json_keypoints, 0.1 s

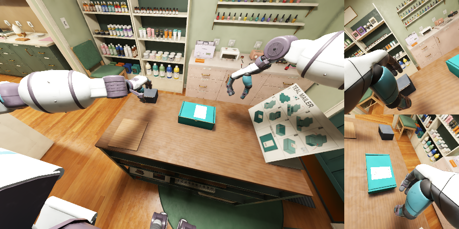R 696 -207 255, -21 -17 -96, 63 73 -27, 45, tips 21 26 153, 30 91 155, 6 91 155. L 613 309 222, 35 -1 -94, -94 1 -35, 80, tips 21 -8 153, 30 -108 154, 6 -108 154. Base. Head 14 49. Camera 110 18 660, 64 16 -75, 25 -97 0
{"right": {"points": [721.8, -186.4, 370.4, 675.7, -230.1, 263.6, 716.8, -183.2, 246.2], "thumb": [21.3, 25.6, 153.2], "index": [29.7, 90.6, 154.6], "middle": [5.7, 90.6, 154.5]}, "left": {"points": [571.4, 310.0, 334.5, 566.3, 309.3, 204.6, 660.1, 308.4, 239.4], "thumb": [20.9, -7.8, 153.1], "index": [29.6, -108.1, 154.5], "middle": [5.8, -108.2, 154.4]}, "base": [0.0, 0.0, 0.000], "head": [0.251, 0.848]}

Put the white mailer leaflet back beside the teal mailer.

{"right": {"points": [722.2, -247.7, 425.3, 660.9, -276.8, 321.1, 714.8, -246.7, 301.2], "thumb": [21.4, 25.3, 153.3], "middle": [5.5, 89.9, 155.3]}, "left": {"points": [573.1, 311.2, 333.6, 567.6, 310.4, 203.6, 661.8, 309.7, 238.4], "thumb": [21.0, -8.0, 153.0], "index": [29.6, -107.5, 154.4], "middle": [5.9, -107.6, 154.4]}, "head": [0.249, 0.846]}
